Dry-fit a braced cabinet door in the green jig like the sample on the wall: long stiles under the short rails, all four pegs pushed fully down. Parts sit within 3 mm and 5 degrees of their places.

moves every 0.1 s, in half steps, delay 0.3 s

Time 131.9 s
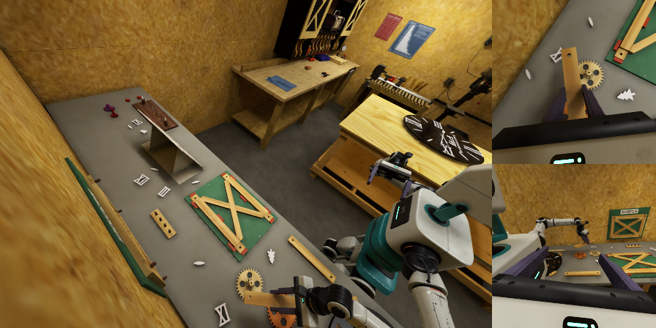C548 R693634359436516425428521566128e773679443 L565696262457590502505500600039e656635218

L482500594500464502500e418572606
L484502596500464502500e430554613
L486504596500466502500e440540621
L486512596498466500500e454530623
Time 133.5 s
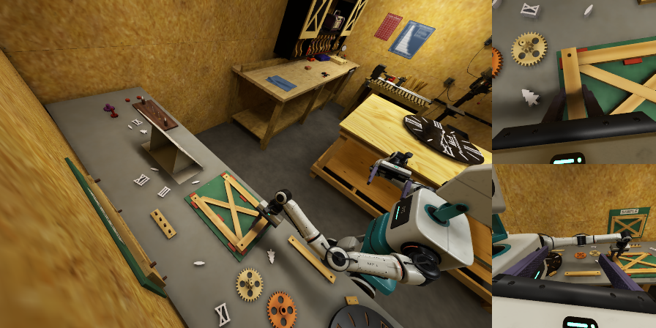C548 R693634359436516425428521566128e773679443 L554718329470590469427499568039e621664292

L500522498
L500524500
L500522502
L500520500
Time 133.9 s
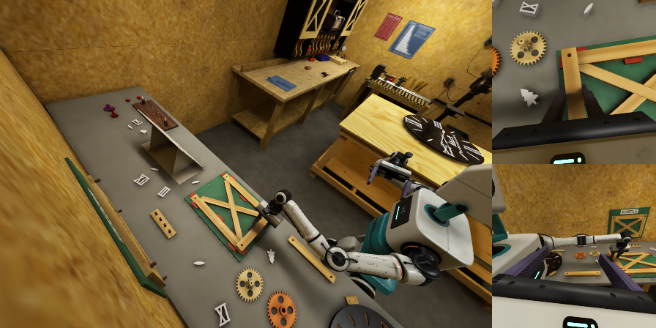C548 R693634359436516425428521566128e773679443 L554719329470590469427499568039e621665292

L500518500
L500512500
hold
hold
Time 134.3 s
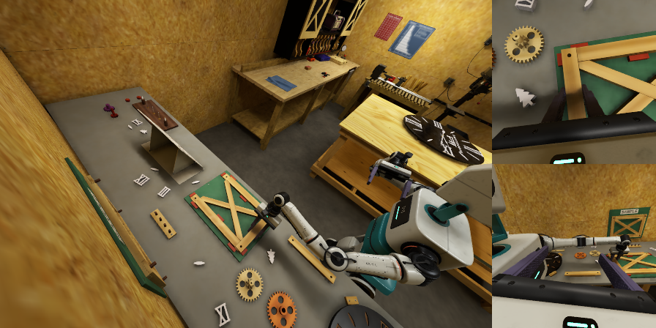C548 R693634359436516425428521566128e773679443 L554724329470590469427500568039e622667292

L500496500
L500482500
L498472500
L500474500
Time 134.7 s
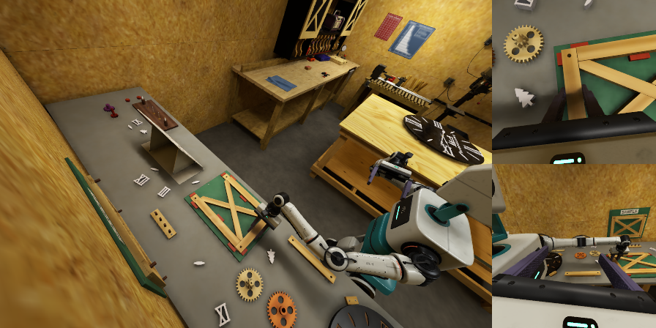C548 R693634359436516425428521566128e773679443 L554724329470590469427500568039e622667292

L502486500
hold
hold
L498498500496498502500
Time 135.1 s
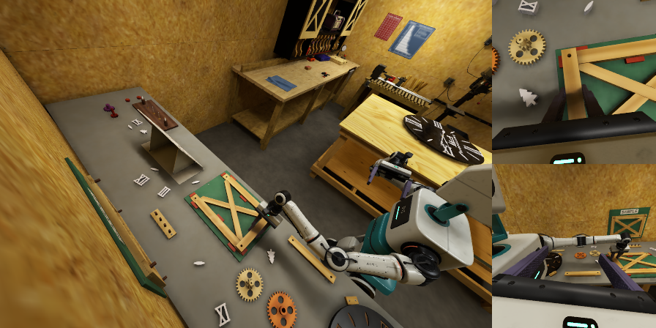C548 R693634359436516425428521566128e773679443 L554720329470590469427499568039e622665292

L496498500494498506500
L498500500494500504500
hold
L500498500500500500500
hold
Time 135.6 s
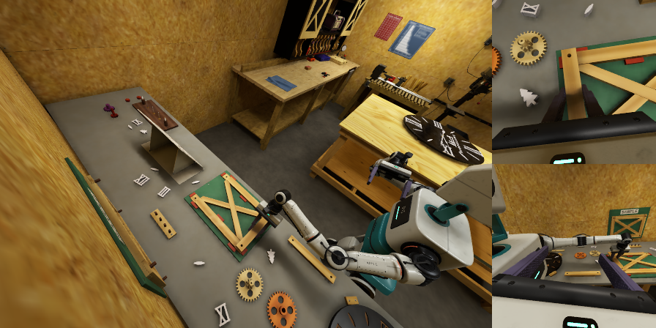C548 R693634359436516425428521566128e773679443 L554719329469589467426499568039e622665293

L500500500
L500508500
L500516500
L500518500
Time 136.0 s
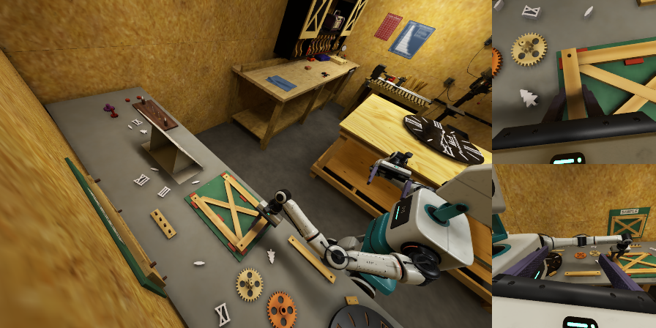C548 R693634359436516425428521566128e773679443 L554719329468588466426500568039e622665293

L500518500
L500518500
L500516500
L500512500
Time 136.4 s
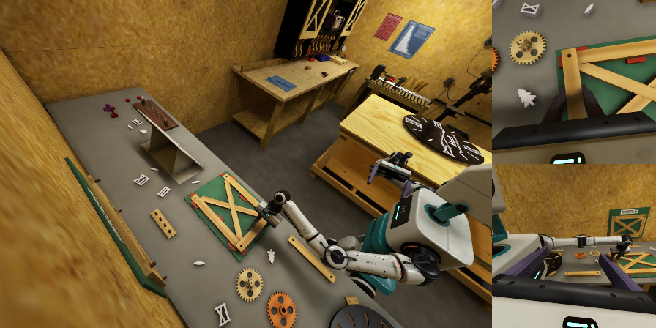C548 R693634359436516425428521566128e773679443 L554722329468588466426500568039e622666293

hold
hold
L500494500
L500480500
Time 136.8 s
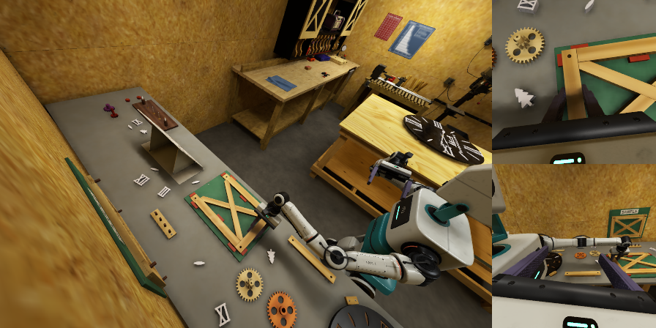C548 R693634359436516425428521566128e773679443 L554724329468589466426499568039e622667293

L500470500
L502474500
L500486500
hold
hold
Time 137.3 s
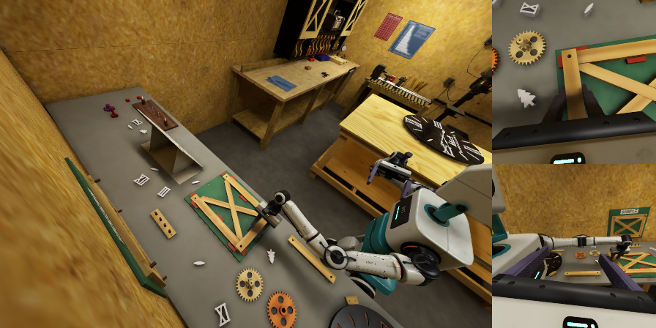C548 R693634359436516425428521566128e773679443 L554721329468588466427500568039e622665293

hold
L500500502498500504500
L498500502494500506500
hold
hold
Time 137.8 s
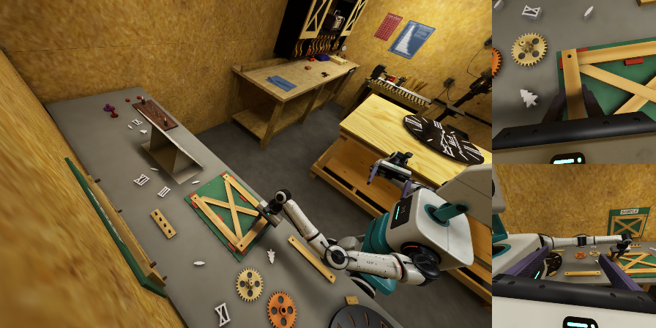C548 R693634359436516425428521566128e773679443 L554719329468588466426500568039e622665293

hold
L500510500
L500522500
L500526500
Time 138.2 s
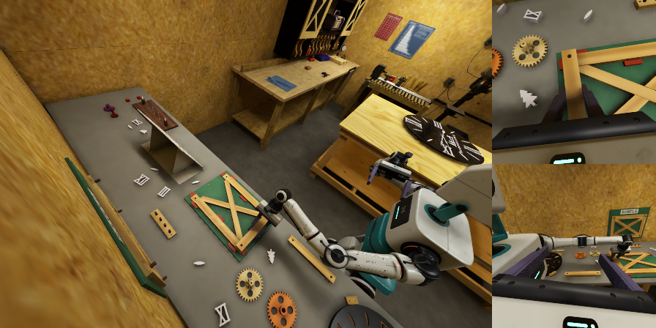C548 R693634359436516425428521566128e773679443 L554719329466587463426500568039e622665294

L500524500
L502516500
L502516500
L502510500498502500500
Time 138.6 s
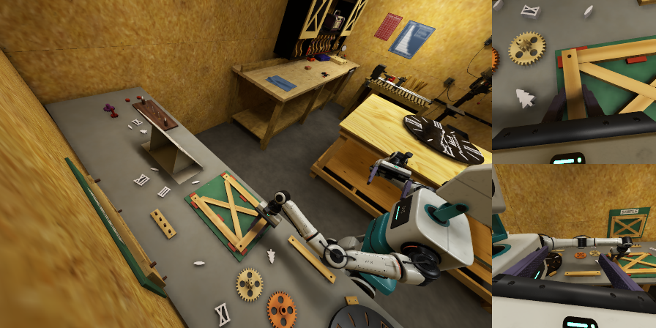C548 R693634359436516425428521566128e773679443 L554723329466587463426500568039e622666294

hold
hold
L502494500
L502480500
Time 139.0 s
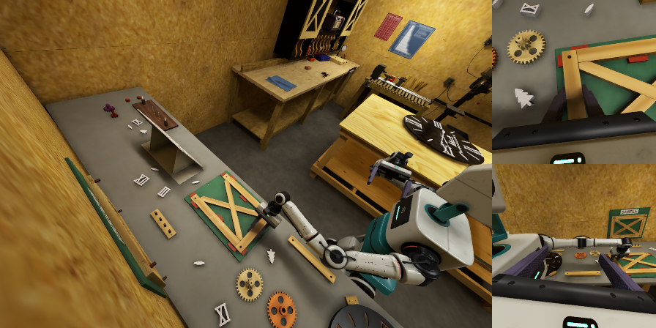C548 R693634359436516425428521566128e773679443 L554724329465586464426499568039e622667294

L500472502
L500474502
L500486500
hold
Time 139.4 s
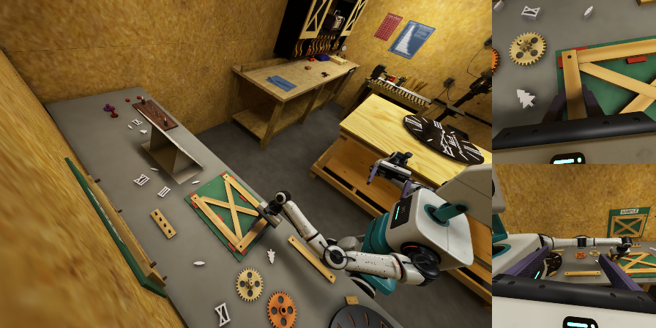C548 R693634359436516425428521566128e773679443 L554722329465586463427500568039e622667293

hold
hold
L500498498496500502500
L500498498494500504500
hold
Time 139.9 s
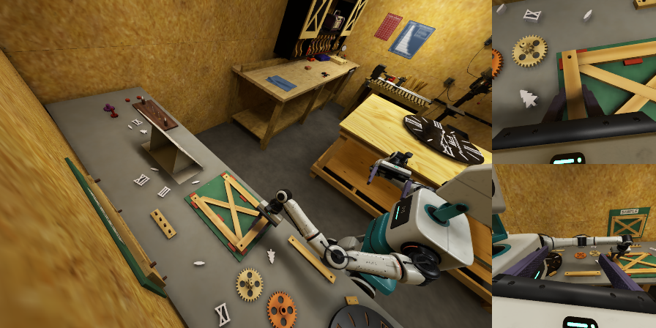C548 R693634359436516425428521566128e773679443 L554720329465586463427500568039e622665293

L502500500
hold
hold
L500508500
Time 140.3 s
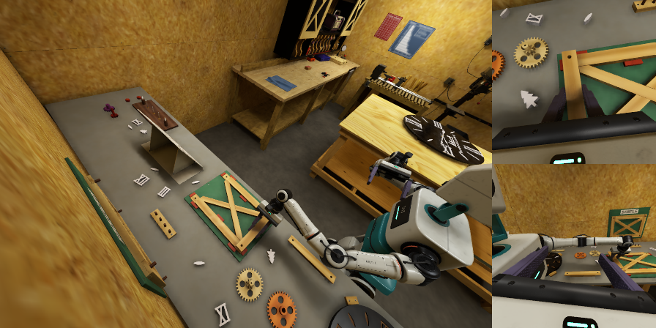C548 R693634359436516425428521566128e773679443 L554719329464585461427500568039e622665294

L500514500
L500518500
L500516500
L500516500
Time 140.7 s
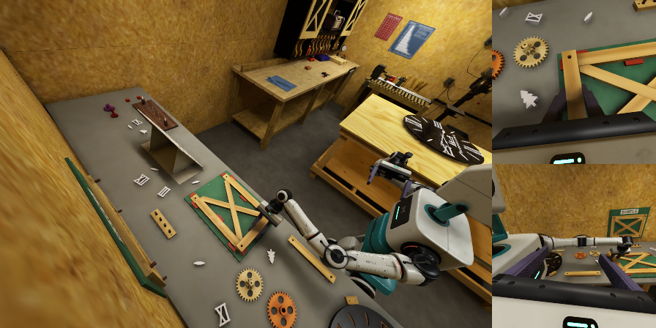C548 R693634359436516425428521566128e773679443 L554721329464585461427500568039e622666294

L500514500
L500510500
L500506502
hold
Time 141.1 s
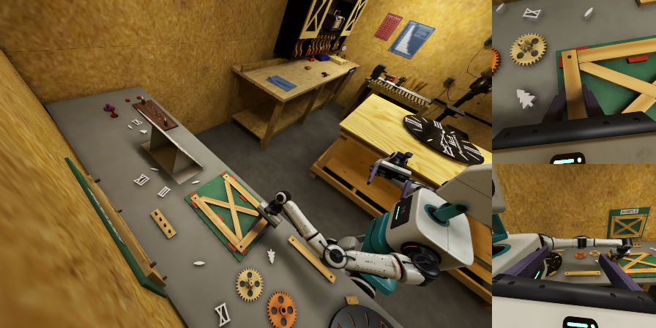C548 R693634359436516425428521566128e773679443 L554724329464585461427500568039e622667294

L500500502500502500500
hold
L500500500
L500500500500500500515
hold
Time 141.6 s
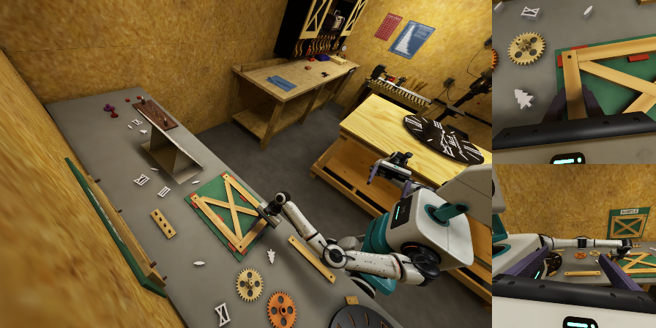C548 R693634359436516425428521566128e773679443 L554725329464585461427500569039e623668294

hold
hold
hold
hold
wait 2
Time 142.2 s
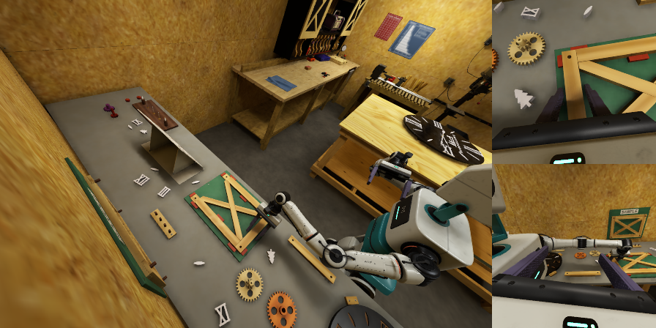C548 R693634359436516425428521566128e773679443 L554725329463585461427500569054e623668294

L500466500
L502432500500502500500e488460492
L508414500500508500500e486448478
L518420500500516498500
L526452501500526496500
L534484501500532494500
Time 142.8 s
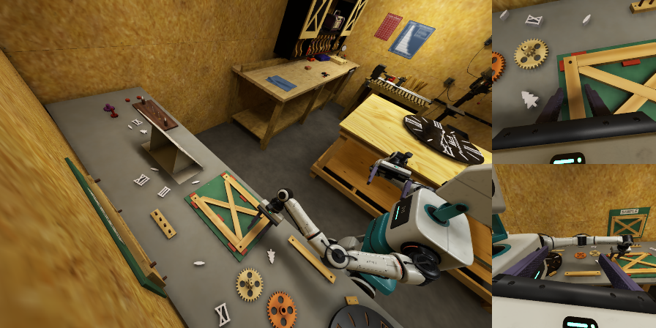C548 R693634359436516425428521566128e773679443 L554716329463585462428500570054e621664293

L536498501500534494500
L536502503500536494503
L538502503500536494500
L540502503500534494500
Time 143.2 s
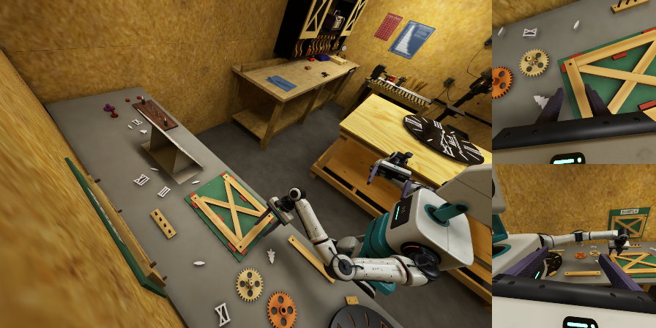C548 R693634359436516425428521566128e773679443 L561707329458586470444501583054e620659283

L538502503500534494500
L538502503500536494500
L540500503500536494500
L540500503500534494500
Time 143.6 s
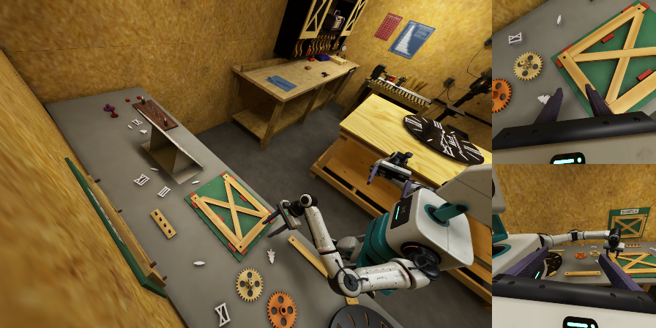C548 R693634359436516425428521566128e773679443 L569707330454587482469503595057e621659272

L540500505500534494500
L540502505500536494503
L540502503502536494500
L540502501502534494500
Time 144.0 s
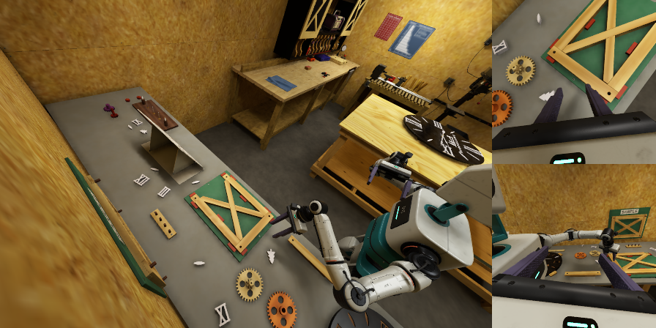C548 R693634359436516425428521566128e773679443 L578707331454589495496504600057e623659263

L540500503500534496500
L540500503500536496500
L542500503500536494500
L542500503500536494500
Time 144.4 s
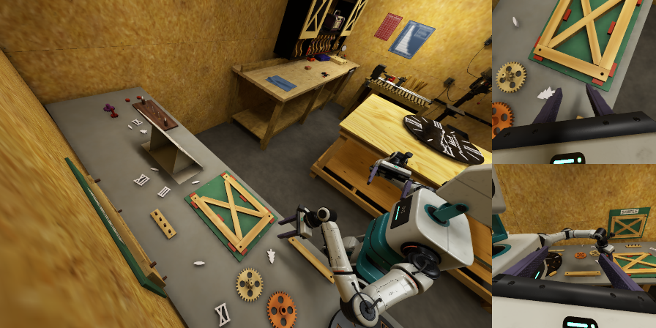C548 R693634359436516425428521566128e773679443 L587707331458590507523503597060e625658254

L542500503500536494500
L542500501500534494503
L538500501500532494500
L534502501502528496500
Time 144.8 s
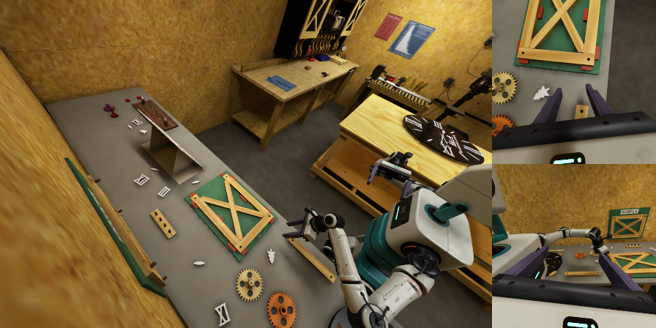C548 R693634359436516425428521566128e773679443 L596707332464592518549502587060e628656247

L520502502502516498500
hold
hold
hold
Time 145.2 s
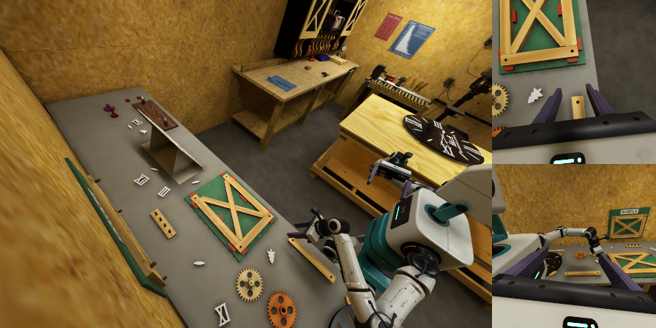C548 R693634359436516425428521566128e773679443 L604707332472592526567500574063e631654242

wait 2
B496500500
B485500500
B469500500
B455500500
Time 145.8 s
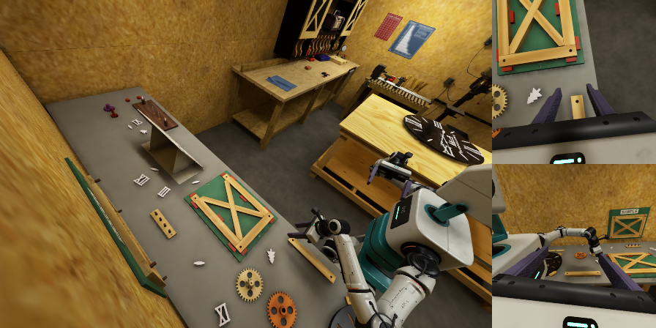C548 R693634359436516425428521566128e773679443 L604707332472593526568500573063e631654241

B448500499
B449500499
B457500500
B470500500
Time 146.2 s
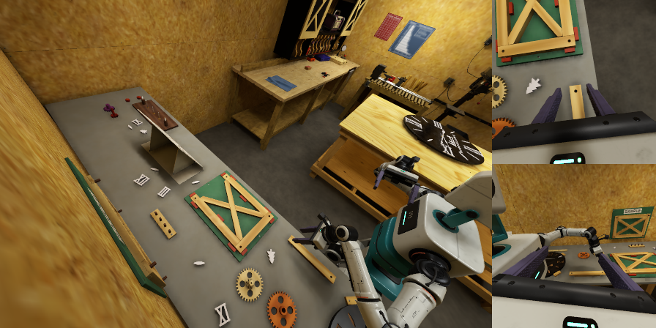C548 R701634351437516424428521565128e782679435 L613707325472593526568500573063e640654233

B487500500
hold
hold
hold
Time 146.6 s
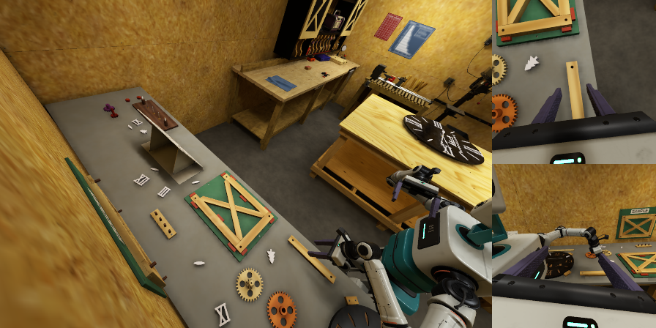C548 R716633338436516425428521566128e797679422 L628707311472592526568500573063e654654220

hold
hold
hold
L500500500
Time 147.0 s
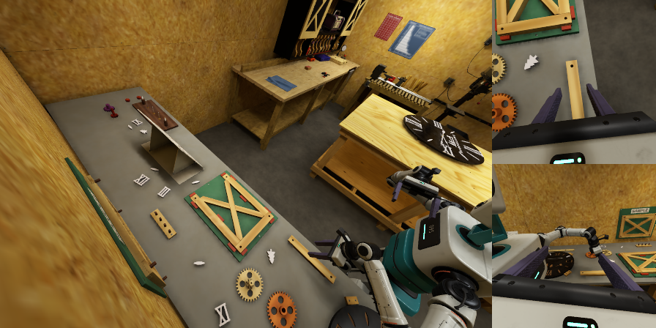C548 R716634338436516425428521566128e797679422 L627707312472593526568500573063e654654220

hold
hold
L502520498
L504542498
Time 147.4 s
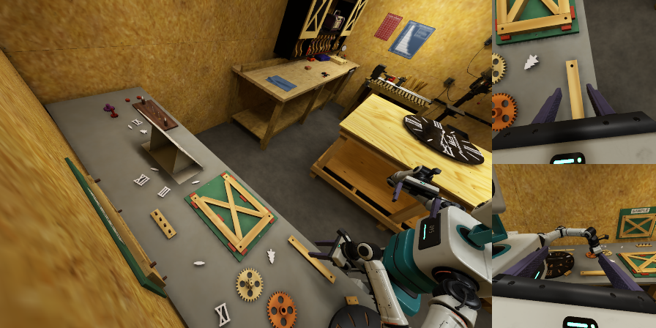C548 R716634338436516425428521566128e797679422 L627707312472593526568500573063e654654220

L502548498500502500500
L502540498
L502524496
hold
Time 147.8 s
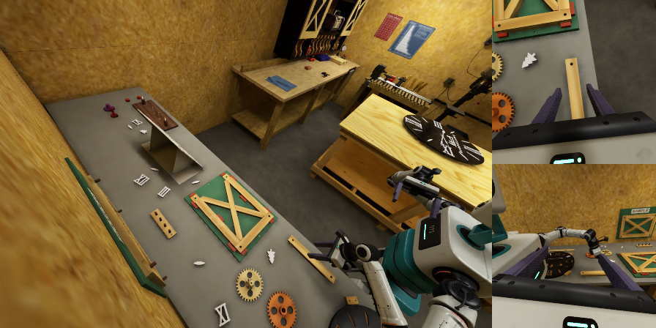C548 R716634338436516425428521566128e797679421 L628712311472593526568500573063e655655219

L500500500
hold
hold
hold
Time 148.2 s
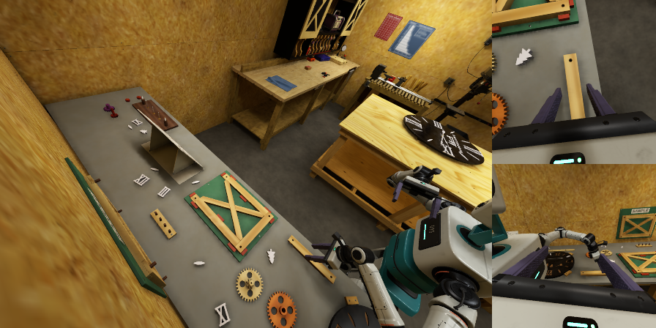C548 R716634338436516425428521566128e797679421 L628717311473593526569500573063e656656219

L500522500
L500546500
L498552500
L500546500
L502528502
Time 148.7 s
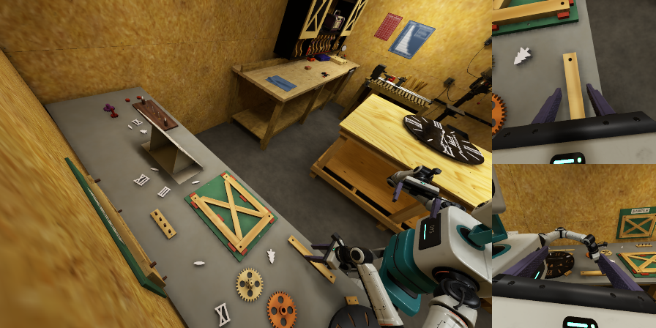C548 R716634338436516425428521566128e797679421 L628721311473593526569500573063e656656219

hold
L500500500
L500500500498500500460
L500500500498500500460
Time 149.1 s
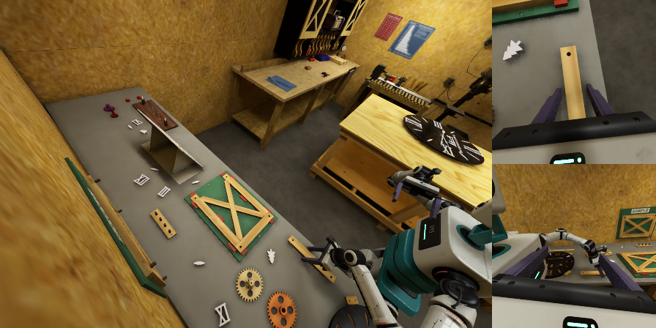C548 R716634338436516425428521566128e797679421 L628729311473593526569500573063e656658219

L500500500500500500460
L498498498500500500460
L500500500500500500490
L500500500500500500490
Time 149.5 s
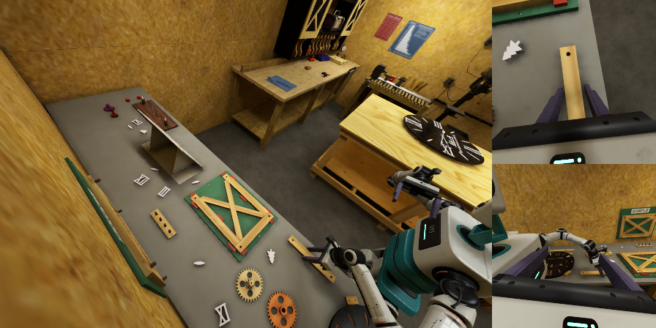C548 R716634338436516425428521566128e797679421 L628729311473593525569500573042e655659220

L500500500500500500490
hold
hold
hold
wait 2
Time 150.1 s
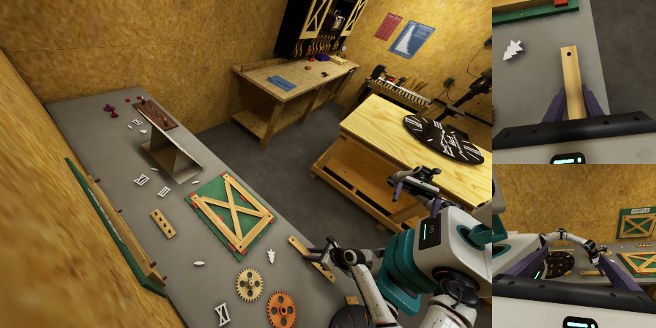C548 R716634338436516425428521566128e797679421 L628728311473593525569500573039e655659220

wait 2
L500464500
L500428500
L494408500500494500500
L486408500500486500500
L476438498500476498500
L466474497500468498500
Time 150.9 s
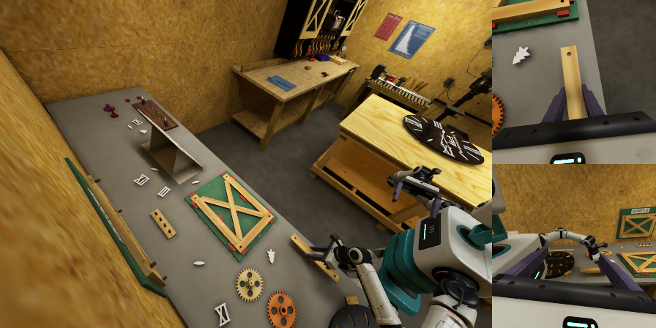C548 R716634338436516425428521566128e797679421 L628718311472593525568500573039e655657219

L462494497500464500500
L464498497500462502500
L464500497498462502500e485500528
L464500497498462500500e485502530
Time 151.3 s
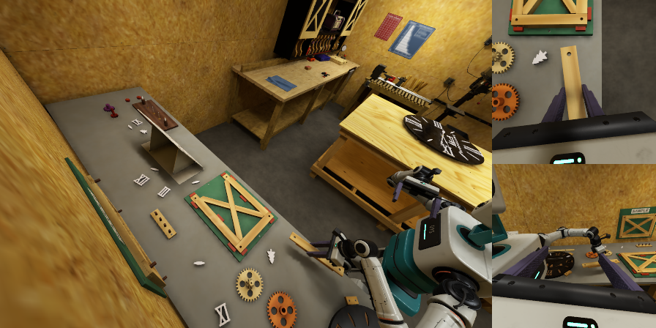C548 R716634338436516425428521566128e797679421 L623707310469593521555499583039e653656223

L464498497500464500500
L466500497500464500500
L464498497500464502500
L464498497500464502500
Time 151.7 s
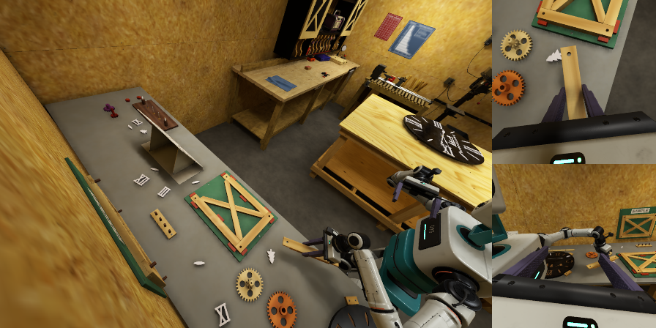C548 R716634338436516425428521566128e797679421 L614707310464593509526500597039e650657230

L466498495500464500500
L466500495500464500500
L466500497500464502500
L468500497498464502500
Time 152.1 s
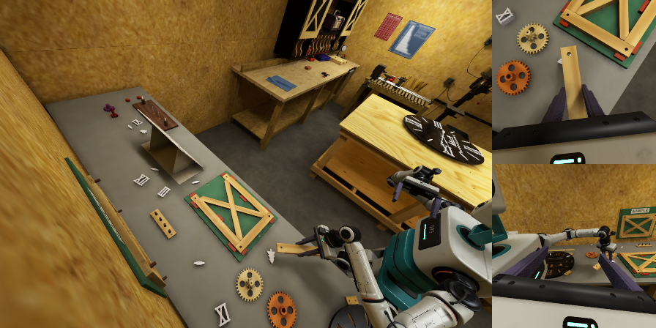C548 R716634338436516425428521566128e797679421 L606707309463593499498500600039e647658237

L468498497498464500500
L466498497500464500500
L466498497500464502500
L468498497500464502500
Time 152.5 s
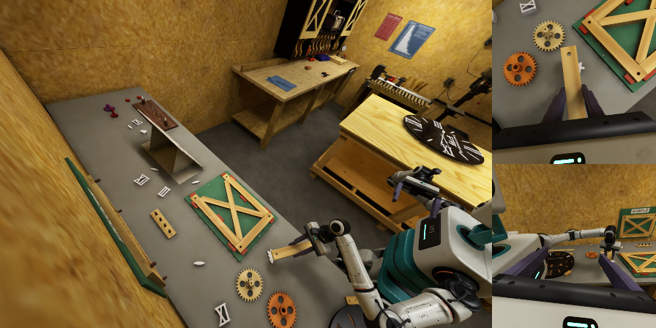C548 R716634338436516425428521566128e797679421 L599707308465593488470501595039e645659245

L468498497500464502500
L468500497500464500500
L472500499500466500500
L474498499500470502500
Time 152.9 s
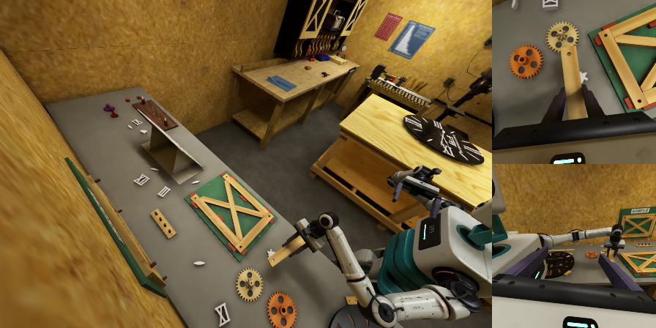C548 R716634338436516425428521566128e797679421 L591707307469593479445501583039e643659254

L486498498500484502500
hold
hold
L500500500500500500500
